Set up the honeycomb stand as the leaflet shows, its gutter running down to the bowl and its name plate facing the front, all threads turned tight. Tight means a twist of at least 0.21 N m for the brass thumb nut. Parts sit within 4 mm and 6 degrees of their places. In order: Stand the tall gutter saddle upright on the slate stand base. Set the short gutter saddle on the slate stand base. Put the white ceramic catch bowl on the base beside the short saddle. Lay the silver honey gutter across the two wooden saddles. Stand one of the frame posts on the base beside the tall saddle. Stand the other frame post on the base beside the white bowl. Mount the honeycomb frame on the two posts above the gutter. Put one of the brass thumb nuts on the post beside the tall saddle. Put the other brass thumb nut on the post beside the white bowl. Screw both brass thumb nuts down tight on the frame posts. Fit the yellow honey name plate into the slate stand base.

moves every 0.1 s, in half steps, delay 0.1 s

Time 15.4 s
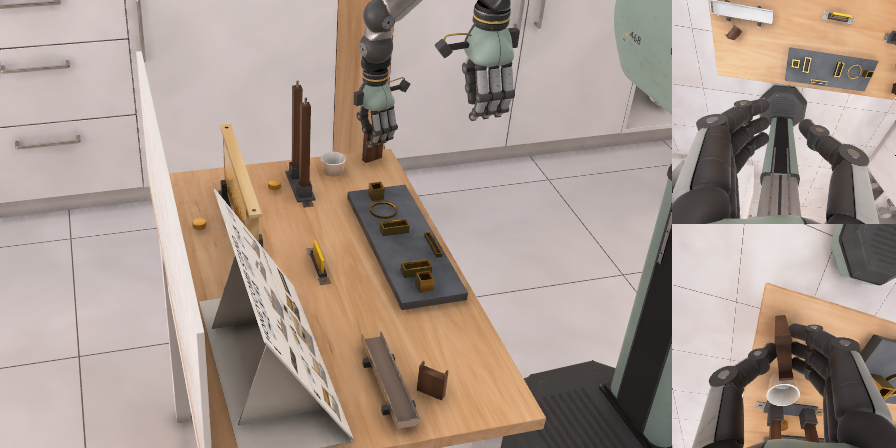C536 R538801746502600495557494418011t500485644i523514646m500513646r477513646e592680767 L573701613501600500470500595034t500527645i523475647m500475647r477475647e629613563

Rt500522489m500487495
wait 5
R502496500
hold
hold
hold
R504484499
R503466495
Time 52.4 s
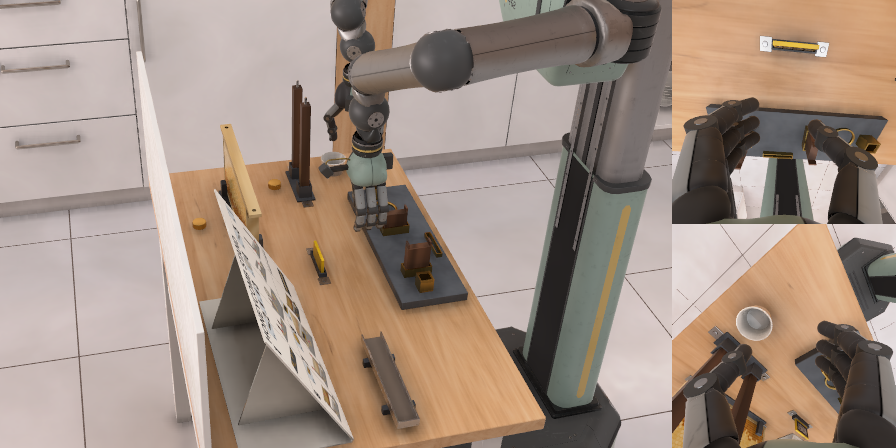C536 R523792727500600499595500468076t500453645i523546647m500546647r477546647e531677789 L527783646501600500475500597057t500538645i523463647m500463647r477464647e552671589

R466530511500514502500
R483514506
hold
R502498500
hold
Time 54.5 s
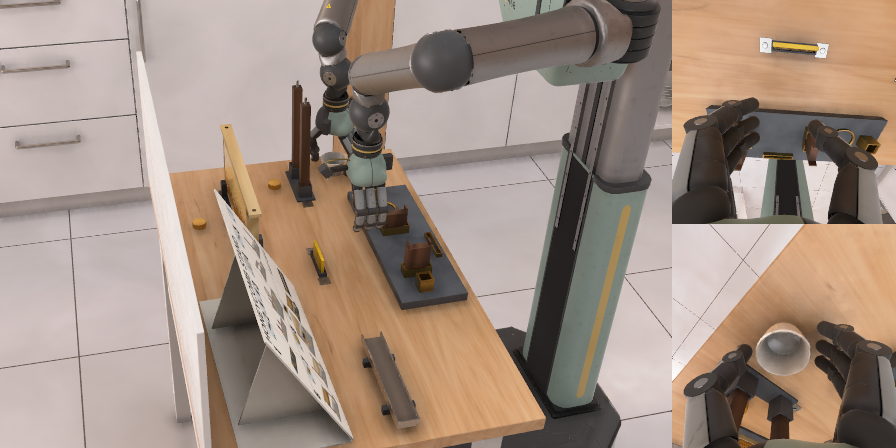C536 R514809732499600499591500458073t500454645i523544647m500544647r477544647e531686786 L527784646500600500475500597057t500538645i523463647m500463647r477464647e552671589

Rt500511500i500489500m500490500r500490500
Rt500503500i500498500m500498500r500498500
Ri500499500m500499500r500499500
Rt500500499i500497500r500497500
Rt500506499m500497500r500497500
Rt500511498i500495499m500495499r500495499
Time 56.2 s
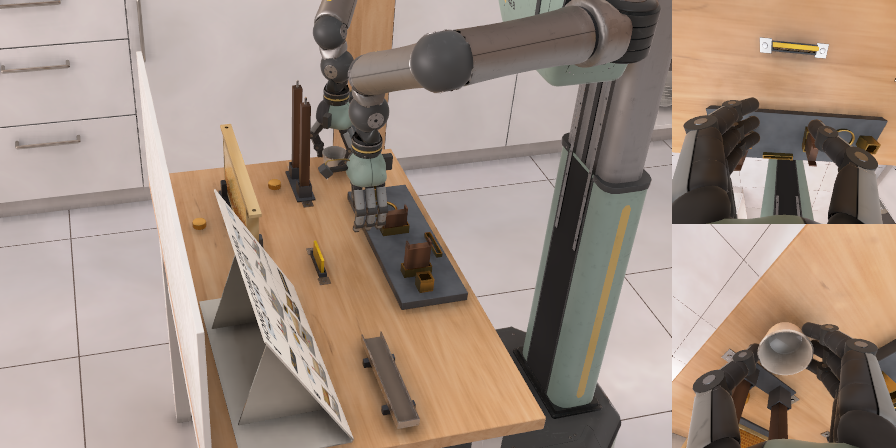C536 R515803731499600499591500460052t500466645i523529646m500535647r477529646e531682787 L527784646500600500475500597057t500538645i523463647m500463647r477464647e552671589

R524434463500476500500
R531454451502474500500t500505499m500493499
R537472435502472500500m500494499
R545494418500468498500t500504499
R555510406500464498500
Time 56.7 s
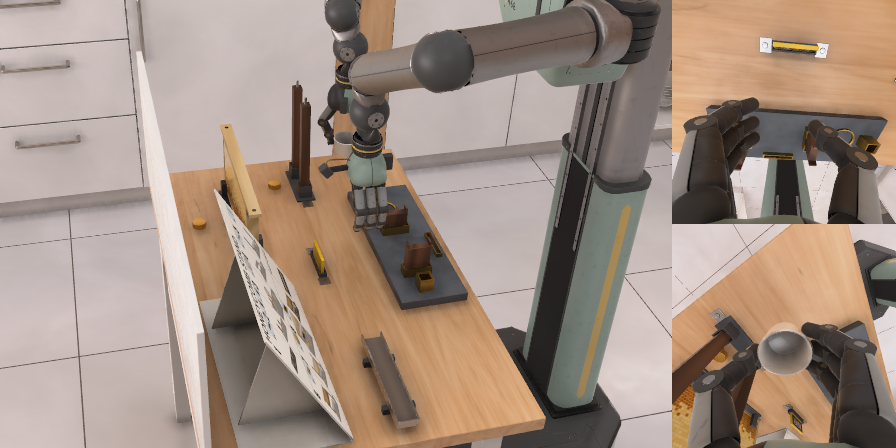C536 R522788720499600499598501482051t500466645i523528646m500535647r477528646e527676782 L527784646500600500475500597057t500538645i523463647m500463647r477464647e552671588

R558518403500466500500r500501500e459524395
R555522408500470500500m500493498e467526395
R554524412500470500500e476530397 L504498499
R549524417500470500500t500505499m500492499r500499500e485530399
R541518434500476500500t500506499i500499500e492524420
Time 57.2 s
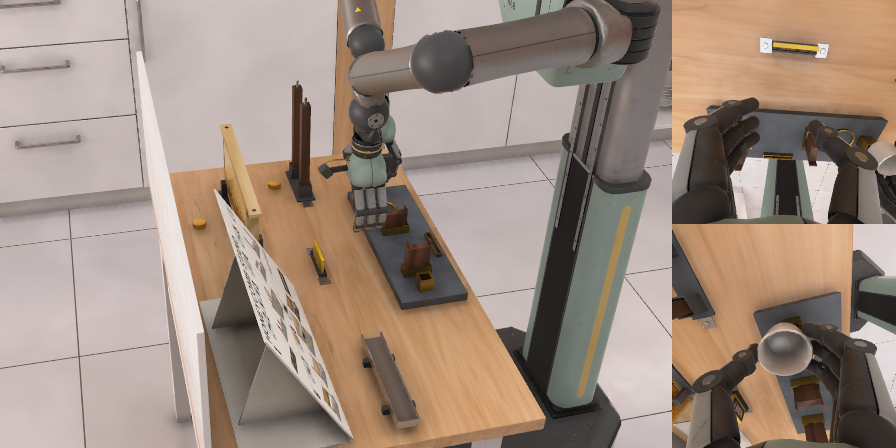C536 R537794695500600499599500513051t500466645i523528646m500535647r477529646e518683756 L527784645500600500475500597057t500538645i523463647m500463647r477464647e552671589

R528510454498486500500t500507499e499516447
R515504478498492500500
Rt500506499m500493499
Rt500505499
Rt500504499m500494499
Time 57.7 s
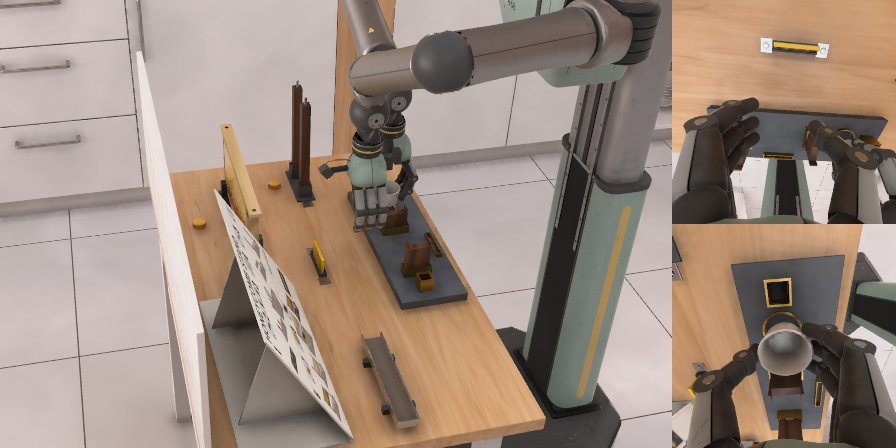C536 R543797684500600499597500526051t500467645i523528646m500535647r477528646e517686742 L527784645500600500475500597057t500538645i523463647m500463647r477464647e552671589

R502498500t500504500r500501500
Ri500500501
R502502500t500504500i500501500
R500506500
R500512500501500498500t500503499
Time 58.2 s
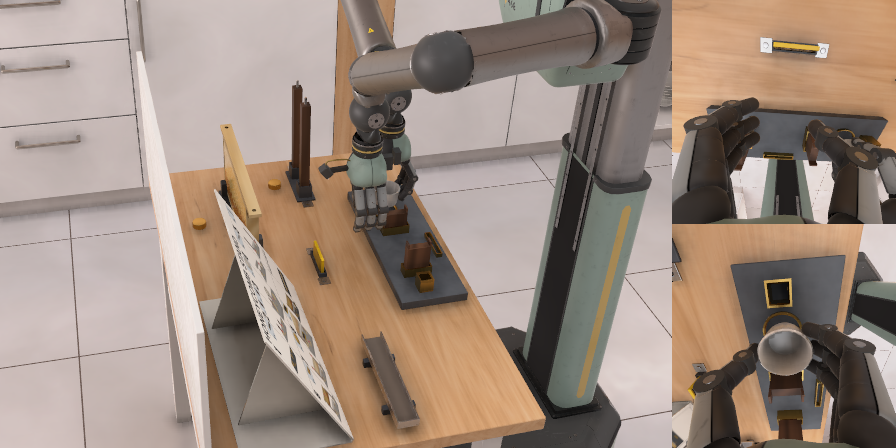C536 R543797684500600498597500526051t500466645i523529647m500535647r477528646e517686743 L527784645500600500475500597057t500538645i523463647m500463647r477464647e552671588

R498516500
R498518500501500498500
R500520500t500505499i500499500m500493499
R502518500t500507499i500498500m500492499r500499500
R502512500r500498500
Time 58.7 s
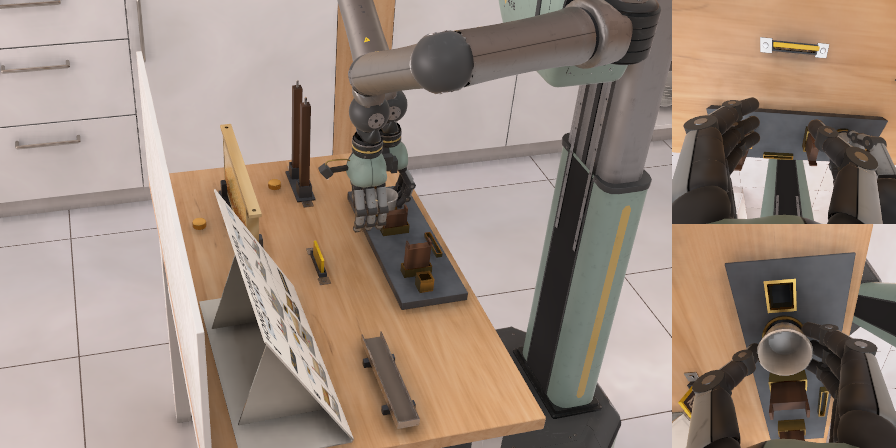C536 R542803684502600500597498526051t500466645i523529646m500535647r477528646e517690742 L527784645500600500475500597057t500538645i523463647m500463647r477464647e552671588

R502506500
Rt500506499m500493499
Rt500504499m500494499r500501500
Rt500503500i500501500
Rr500502500
Rt500501500m500497500r500501500
Rt500501500i500499500m500499500r500499500
Rt500499500i500499500m500501500r500499500
Ri500501500r500501500
Rt500499500m500501500
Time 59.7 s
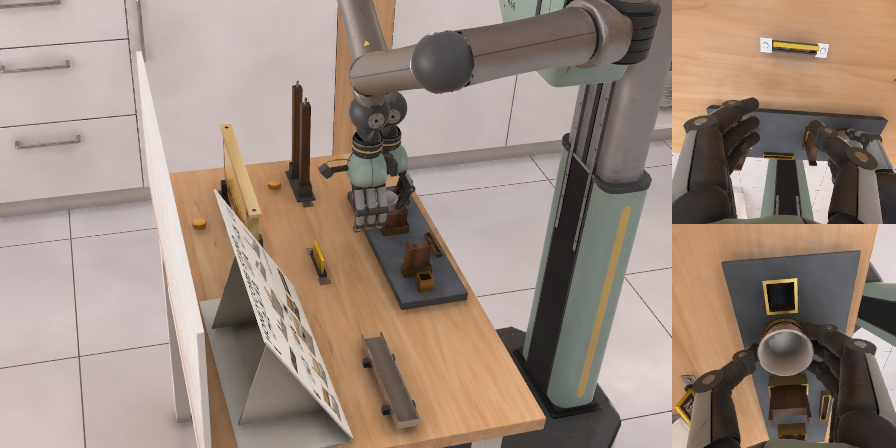C536 R542804684502600500597498526054t500465645i523529646m500537647r477529646e518691742 L527784645500600500475500597057t500538645i523463647m500463647r477464647e552671588

Rt500498500i500502500m500501500r500502500
Rt500495500i500506500m500505500r500505500
Rt500492500i500511500m500508500r500511500
Rt500491500i500512500m500508500r500513500
Rm500505500
Rt500496500m500501499
Rm500499500
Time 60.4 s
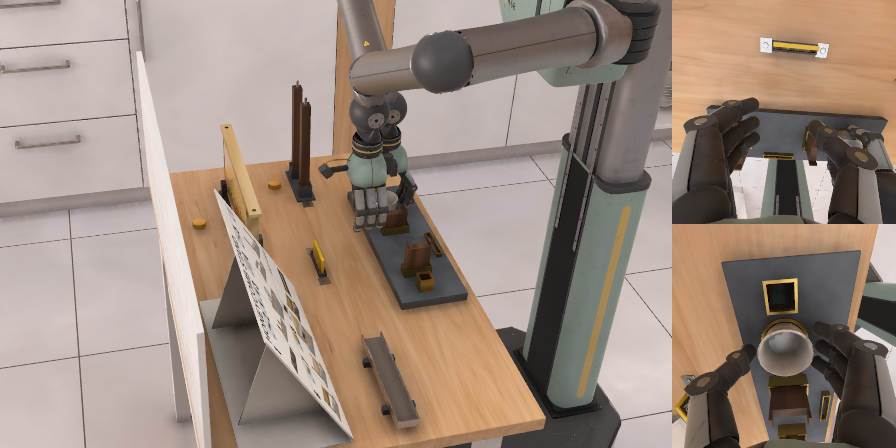C536 R542804684502600500597498526069t500458645i523540646m500544647r477540646e518691742 L527784645500600500475500597057t500538645i523463647m500463647r477464647e552671588

Rm500498500
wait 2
R502484500 L504504476500488500500
R500468502t500502500i500498501m500499500r500498501 L508508450500476500500
R499452513t500505500i500494501m500495500r500494501 L510514425500464500500
R499442529t500509500i500491500m500492500r500491500 L511518406500454500500e541508432
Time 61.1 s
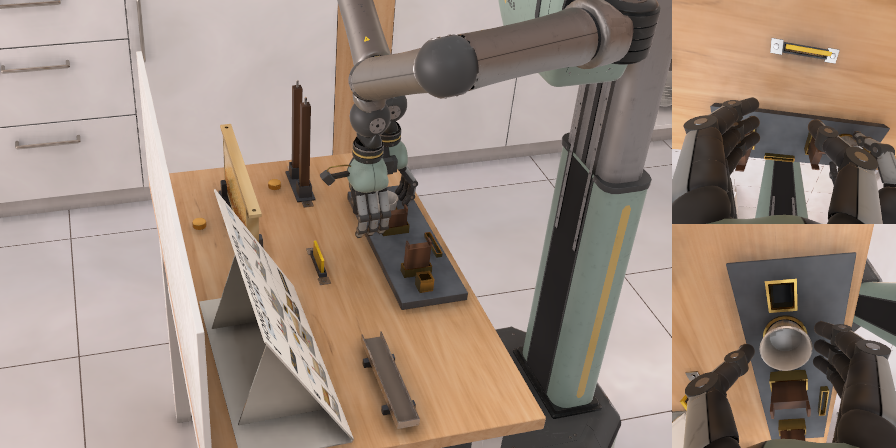C536 R542801684502600499597498526070t500456645i523542646m500543647r477543646e517689742 L527785640500600500467500594057t500538645i523463647m500463647r477464647e555672584

R497438546499502502500t500511500i500489500m500489500r500489500 L514518400500448500500e546508430
R494442559t500512500i500489500m500488500r500489500 L513516404500450500500e548512436
R495454555499500502500t500505500i500495500m500495500r500495500 L511518404500450500500e551512440
R498468540t500505500i500496500m500495500r500496500 L512520402500450500500e550514446
R499482519t500503499i500498499m500498499 L512518402498450500500e548510453
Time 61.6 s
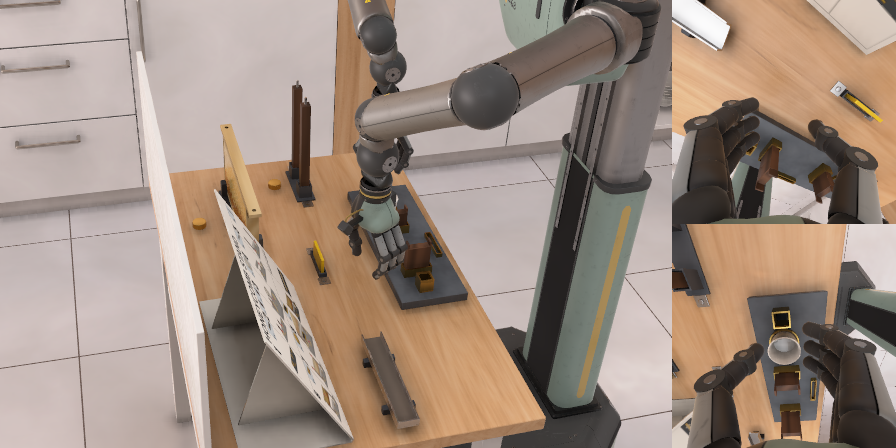C536 R540787695500600498597500525046t500467645i523530647m500531647r477530647e517677758 L530789616501600501431500572057t500538645i523463647m500463647r477463647e568674566

Rt500508498i500495499m500496499r500496499 L510518401498450500500
Rt500501500i500499500m500499500r500499500 L509520399500450500500
Rt500504500i500498500m500498500r500498500 L512518400500450500500
Rt500499500i500501500m500499500r500501500 L512518402500450500500
Rt500499500i500501500 L512518402498450500500
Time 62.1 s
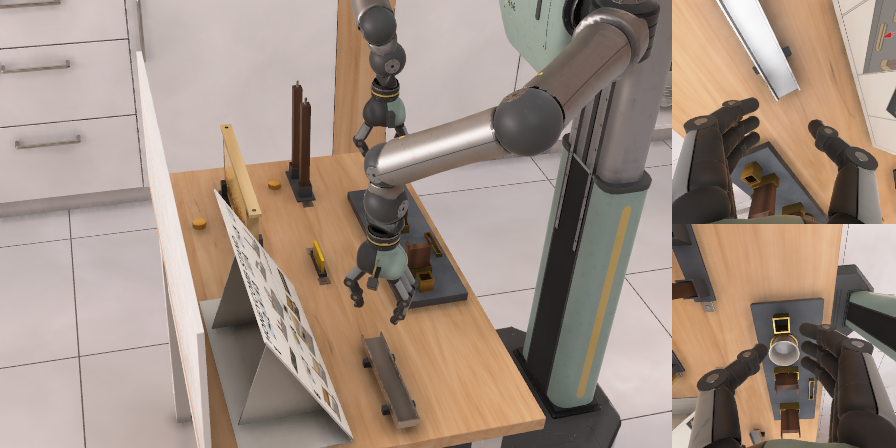C536 R540784698500600498597500525038t500472644i523526646m500528646r477527646e518676761 L533795588501600501405500532057t500538645i523463647m500463647r477463647e582678553

Rr500501500 L512518402498450500500
L511518406500452500500
L508514426500462500500
L506508449498474500500e506502499
L504502476498486500500
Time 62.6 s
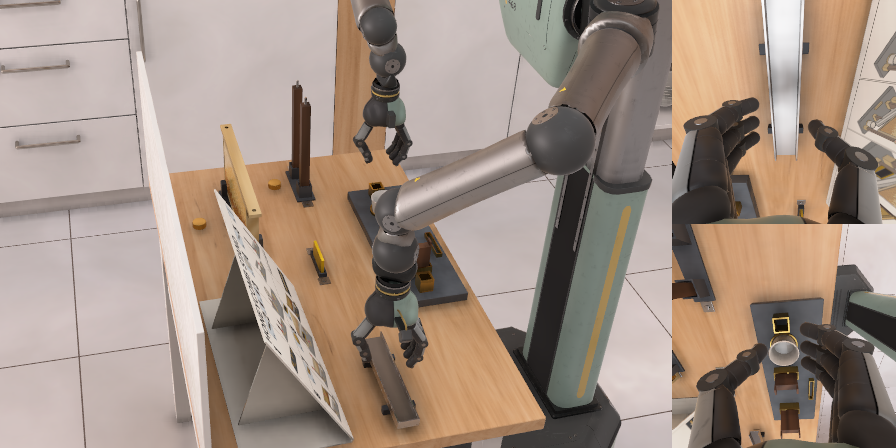C536 R540784698500600499597500525038t500472644i523527646m500527646r477527646e518676760 L536801560501600501401501483057t500538645i523463647m500463647r477463647e592681548

hold
hold
hold
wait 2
R501500504
L501496504
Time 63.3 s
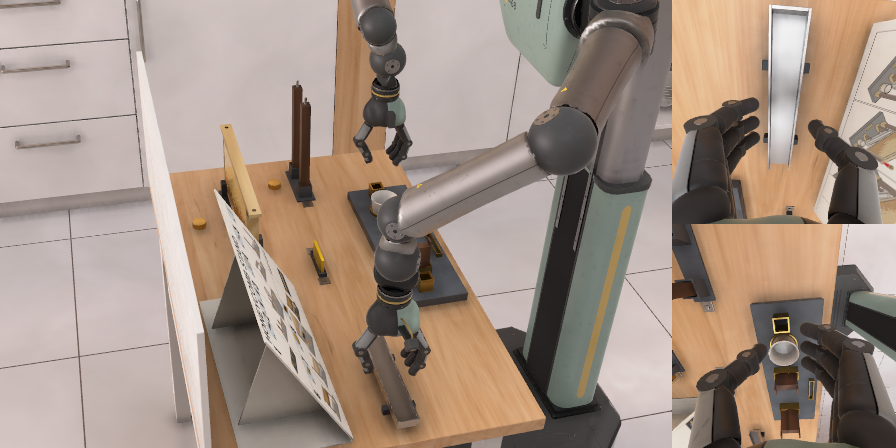C536 R540784698500600499597500525038t500471644i523527646m500527646r477527646e518676760 L536802557501600501403501477057t500538645i523463647m500463647r477463647e592681548

R501500504
L501498504
hold
hold
L504514501
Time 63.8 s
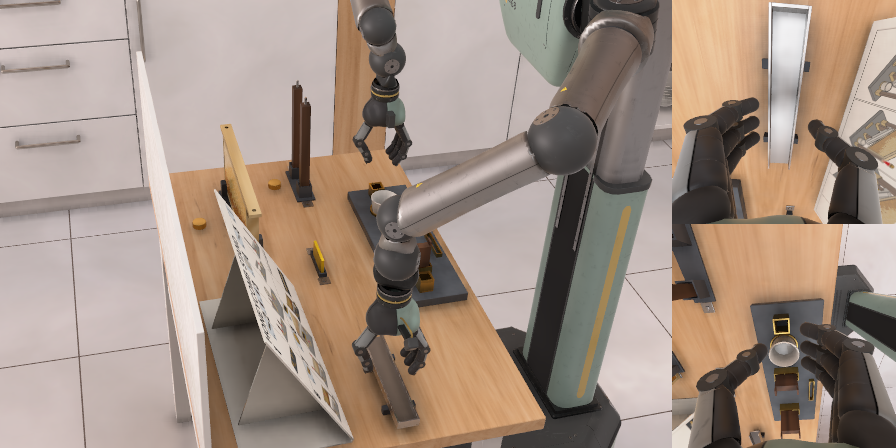C536 R540784699500600499597500525038t500471644i523527646m500527646r477527646e518676761 L536802557501600501403501477057t500538645i523463647m500463647r477463647e592681548

L506532499
L504536499
L502532501
L502518501
hold
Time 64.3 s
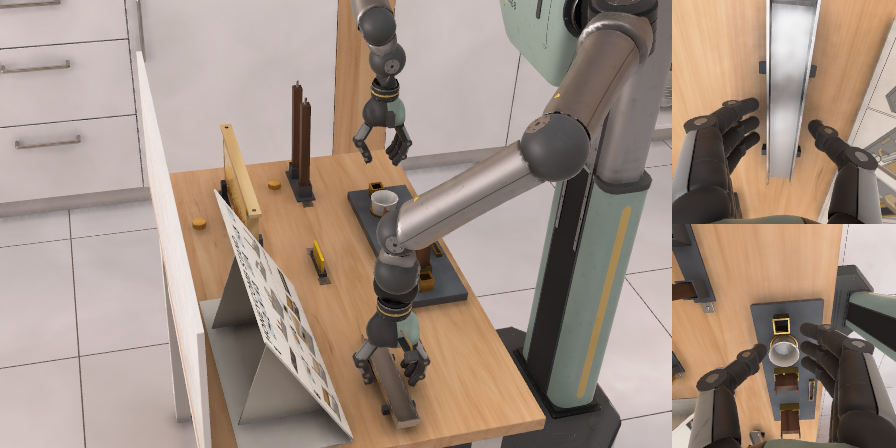C536 R540784699500600499597500525038t500471644i523527646m500527646r477527646e518676761 L536808557501600501403501477057t500538645i523463647m500463647r477463647e590685550

hold
Lt500498500i500502500m500502500r500502500
Lt500494500i500505500m500505500r500505500
Lt500491500i500509500m500509500r500509500
Lt500489500i500511500m500511500r500511500
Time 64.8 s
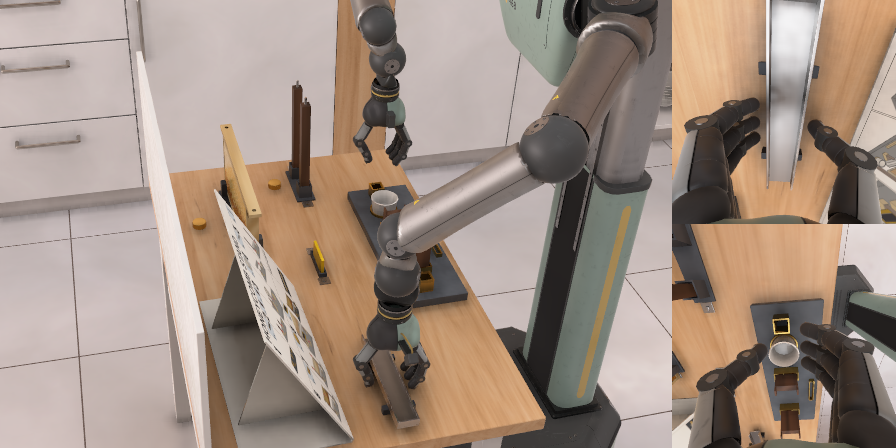C536 R540784699500600499597500525038t500471644i523527646m500527646r477527646e518676761 L536810557501600501403501477054t500537645i523465647m500465647r477465647e590686550

Lt500498500i500501500m500501500r500501500
Lt500491498i500504499m500504499r500504499
Lt500483495i500509498m500509498r500509498
Lt500473490i500515496m500515496r500515496
Lt500475490i500515496m500515496r500514496
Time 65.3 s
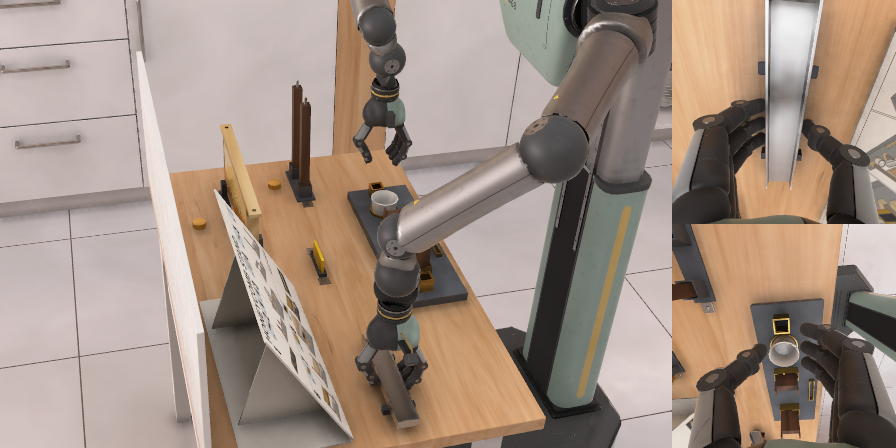C536 R540784699500600499597500525038t500471644i523527646m500527646r477527646e518676761 L536810557501600501403501477036t500527645i523473646m500473646r477473646e590686550

Lt500474489i500515496m500515496r500515496
hold
Lt500475490
hold
L500494502
L500484502
L501470506
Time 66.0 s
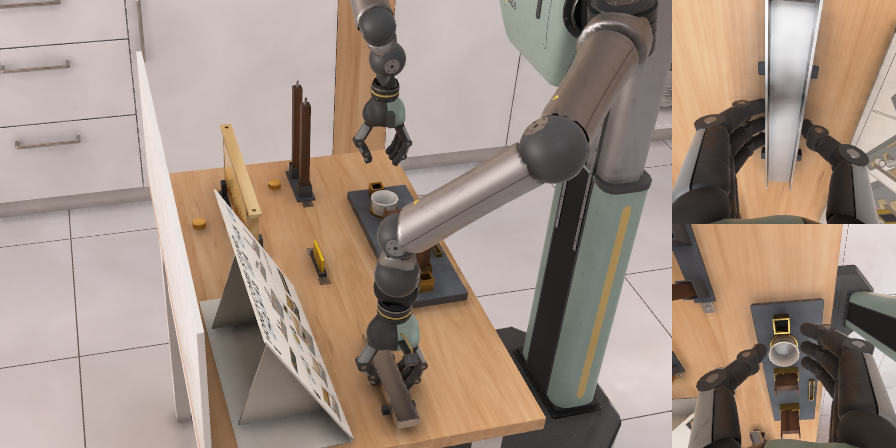C536 R540784699500600499597500525038t500471644i523527646m500527646r477527646e518676761 L536810557501600501403501477034t500526644i523474646m500474646r477474646e590686550

L505456519
L508448539
L511452567498500499500
L513458594
L514460606496500499500e470486514
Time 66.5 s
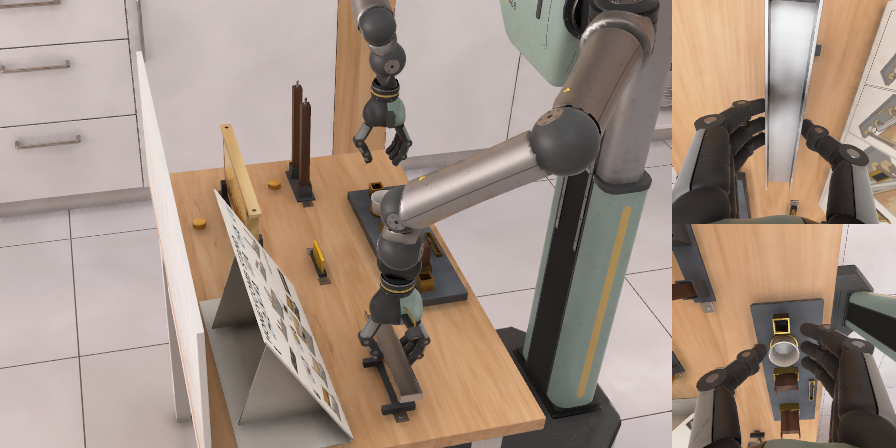C536 R540784698500600499597500525038t500471644i523527646m500527646r477527646e518676761 L538799565501600500403501477034t500526644i523474646m500474646r477474646e593680547

L514460606496498499500
L516458605498500499500
L516460603498500499500
L518462605498500499500
L516462603498500499500e439490544
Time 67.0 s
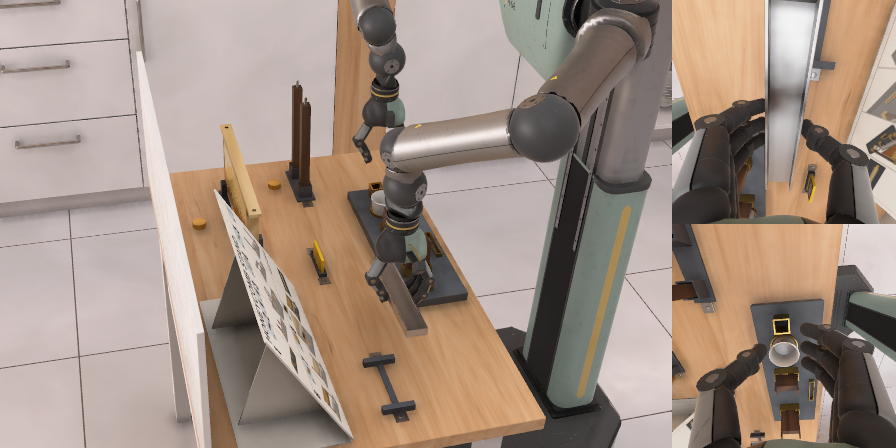C536 R540784699500600499597500525038t500471644i523527646m500527646r477527646e518676761 L541790590502600497403501476034t500526644i523474646m500474646r477474646e585678552

L516460603497500497500
L516460605495500497500e427486564
L518462613e421474580
L519464617498500499500e418466593
Re500502500 L517476609498500499500e427468601
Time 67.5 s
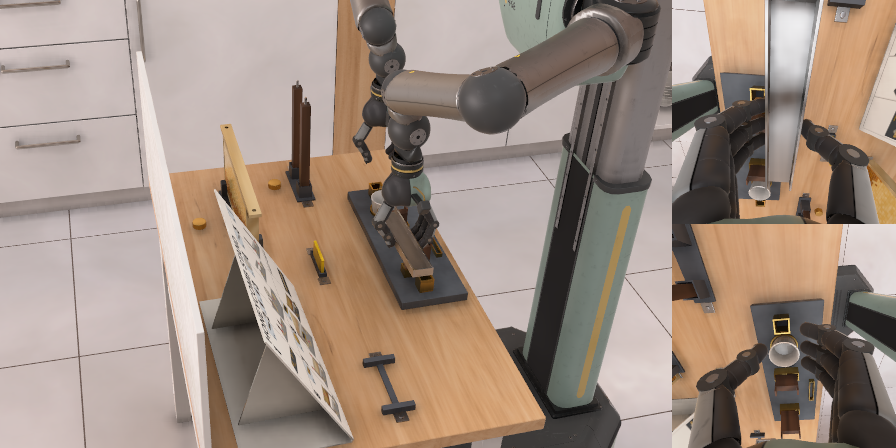C536 R540784699500600499597500525038t500471644i523527646m500527646r477527646e518676761 L546779623503600493403501476034t500526644i523474646m500474646r477474646e566673567

L517494599496500499500e438486596
L513518585e453512590
L512536571498500499500e466534577
L510538555
L508530539
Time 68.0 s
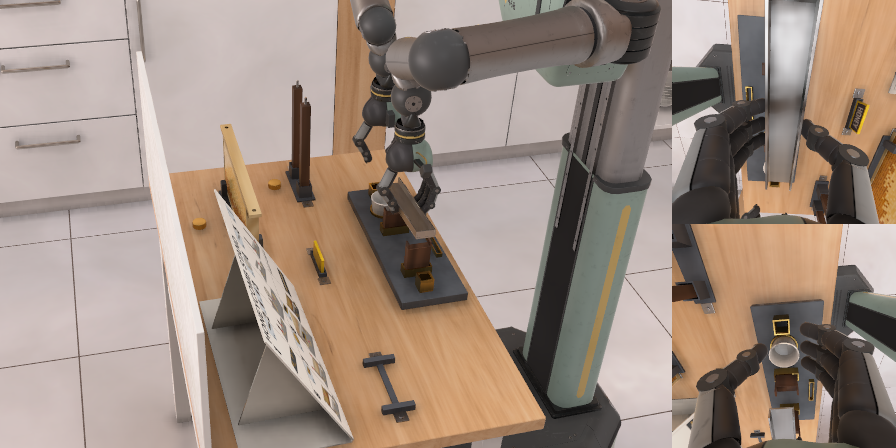C536 R540784699500600498597500525038t500471644i523527646m500527646r477527646e518676761 L549779647504599490403501476034t500526644i523474646m500474646r477474646e551673593

L505516519
hold
hold
hold
hold
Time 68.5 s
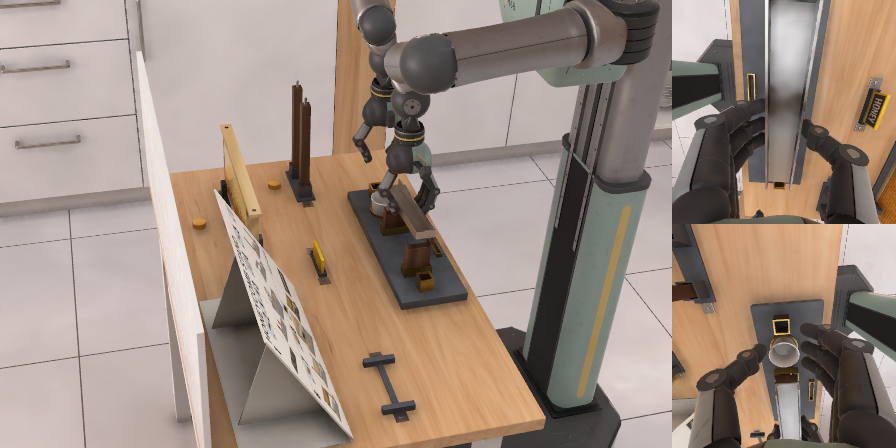C536 R540784699500600498597500525038t500471644i523527646m500527646r477527646e518676761 L550785654504599489403502476034t500526644i523474646m500474646r477474646e549677599

hold
L503498497
hold
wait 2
L500502498498498500500
L500506498
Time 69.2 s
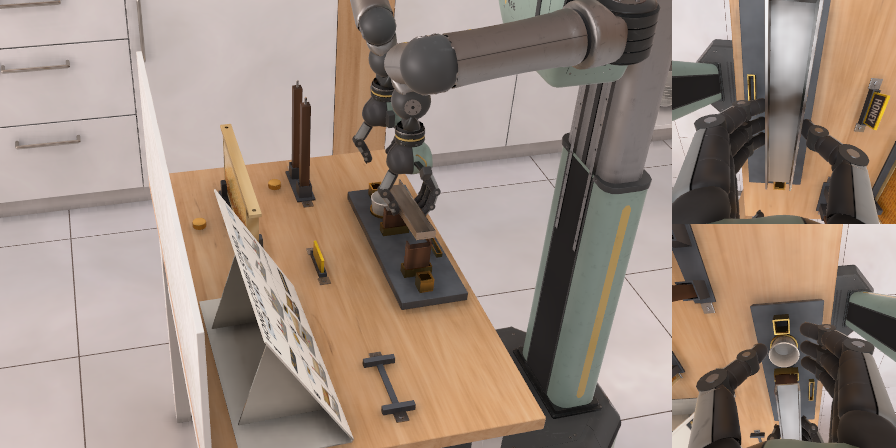C536 R540784699500600498597500525038t500471644i523527646m500527646r477527646e518676761 L550785654504599489403502476034t500526644i523474646m500474646r477474646e549677598

R502498500 L500510500
L500512500498500499500
L500514498
L502518500
L502520500
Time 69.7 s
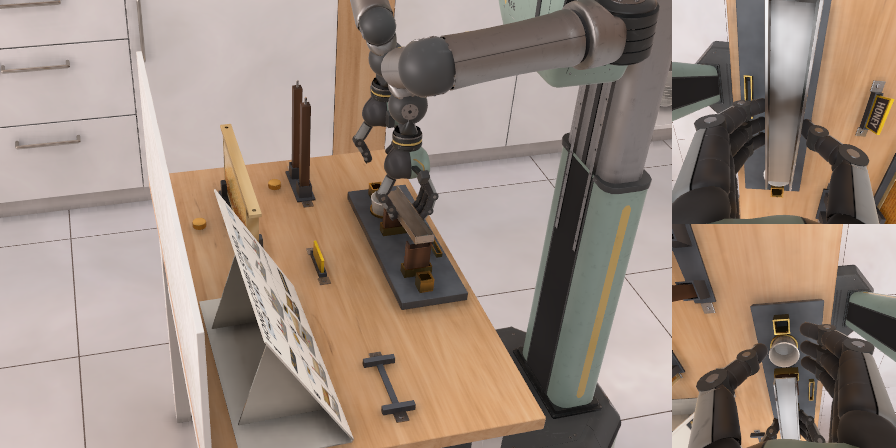C536 R540784699500600498597500525038t500471644i523527646m500527646r477527646e518676761 L549788653505599488403502475034t500526644i523474646m500474646r477474646e549679600

L501520498
L502516500
L502510500
L502504500
hold
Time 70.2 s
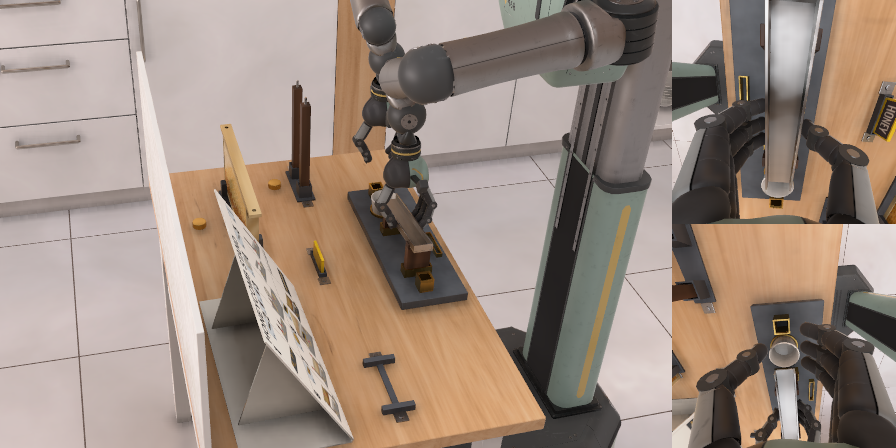C536 R540784699500600498597500525038t500471644i523527646m500527646r477527646e518676761 L549793653505599488403502475034t500526644i523474646m500474646r477474646e549683601

hold
Lt500487496i500508498m500508498r500508498
Lt500499500i500501500m500501500r500501500
Lt500501500i500499500m500499500r500499500
hold
Lt500500499i500499500m500499500r500499500
Lt500501500i500499500m500499500r500499500
Lt500505500i500495500m500495500r500495500
Lt500508500i500493500m500493500r500493500
Li500495500m500495500r500495500
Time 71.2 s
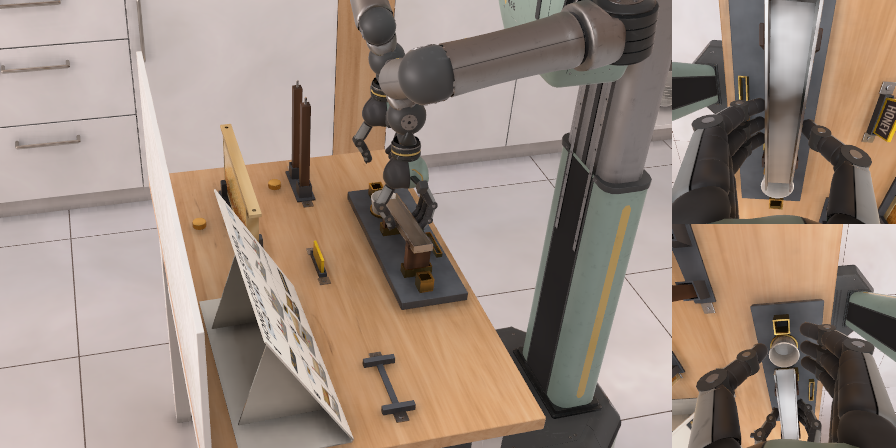C536 R540784699500600498597500525038t500471644i523527646m500527646r477527646e518676761 L549794653505599488403502475041t500529644i523471647m500471647r477471646e549683601

hold
hold
Lt500501501
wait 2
R494480508496514499500 L502486501
R484460517489530497500 L500470502t500498500i500502500m500502500r500501500
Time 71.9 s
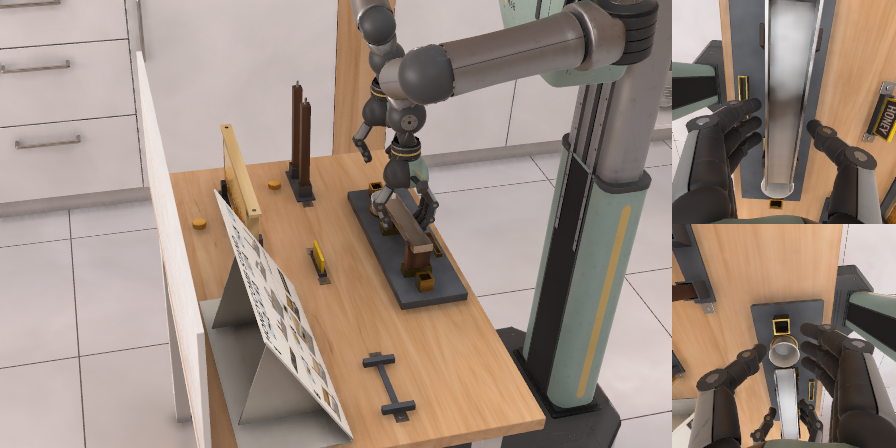C536 R540784699500600498597500525038t500471644i523527646m500527646r477527646e518676761 L549794653505599488403502475052t500536645i523466647m500466647r477466646e549683601

R475444525482544494500e536466594 L487458499502500501500t500495500i500505500m500505500r500505500
R469432531479554491500 L472452495504500501500t500495500
R465424532478558487500 L449454484505500503500t500495500i500504500m500504500r500505500
R467426531480556485500 L432462474507500502500t500493498i500503499m500503499e509464469
R464424530479558483500 L422474470509500504500t500498500i500501500m500501500r500501500e512470466
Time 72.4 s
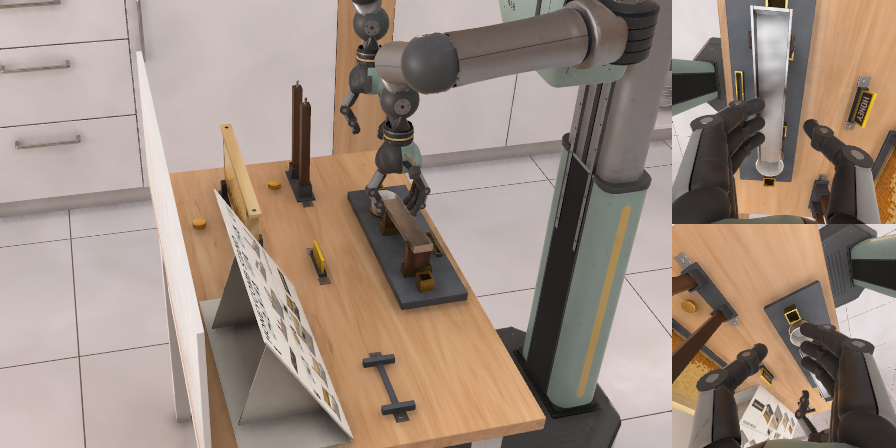C536 R533770705503599484599495489038t500471644i523527646m500527646r477527646e529668787 L545784653504599490403502475045t500532645i523470647m500470647r477470646e549675596

R466426527479556481500 L422488470509500504500i500501500m500501500
R464430530480556478500 L424506470509500504500
R465432534481554476500 L425518474509500504500
R464440536482554471500 L441518478
R462452538482554469500 L461514483505500503500
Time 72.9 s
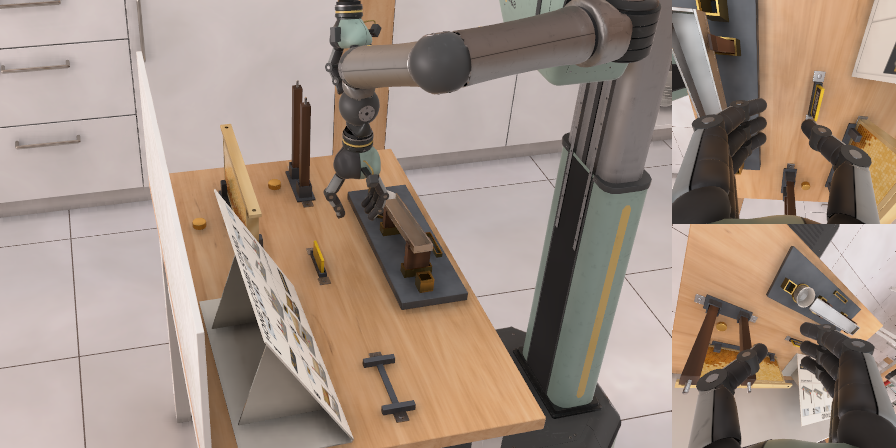C536 R521748714507592461573469439038t500471644i523527646m500527646r477527646e549665808 L521782645501600499403501475040t500530645i523472646m500472646r477472646e552673590

R461466543481552468500 L481508490
R460480547481550466500
R459494552482548463500
R458506556484546461500
R457520558484544461500 L502498500
